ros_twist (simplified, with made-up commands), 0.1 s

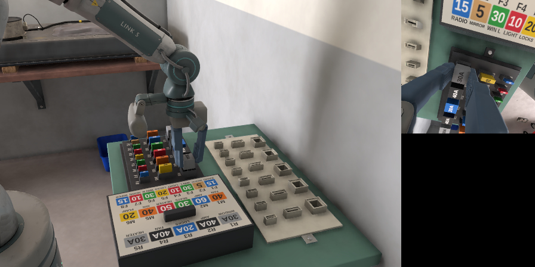R 486 117 865, 0 1 -100, -98 -18 -1, 29. Base. Camera 450 -644 1336, 10 88 -46, 99 -11 0

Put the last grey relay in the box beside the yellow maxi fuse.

twist: {linear: {x: -0.003, y: 0.002, z: -0.054}, angular: {x: 0.00, y: 0.08, z: 0.01}}
gripper: {position: 0.000}
cmd_vel: {linear: {x: 0.000, y: 0.000}, angular: {z: 0.00}}
